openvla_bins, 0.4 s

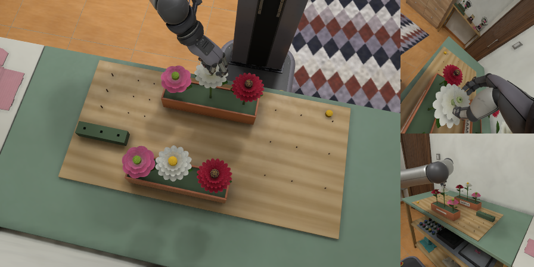R 30 -176 924, 2 32 95, 82 54 -20, 36, tips 12 15 105, 20 63 105, 5 64 105, -9 35 51. Base. Camera 1859, -1 -32 -95

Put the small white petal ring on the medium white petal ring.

128 130 130 128 128 128 67 128 128 128 128 128 128 128 128 128 128 128 128 128 128 128
